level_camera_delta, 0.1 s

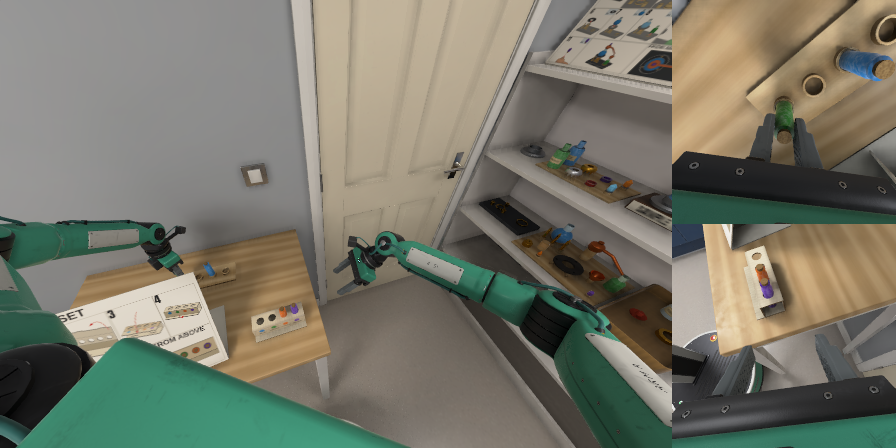R 12 647 415, -69 71 -11, -16 0 99, 70. L -585 724 496, -1 100 -1, 85 0 -53, 21. Base. Camera 794, 0 69 72, 100 0 0

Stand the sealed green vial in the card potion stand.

R500500500 L500481501500500500495 B500500500
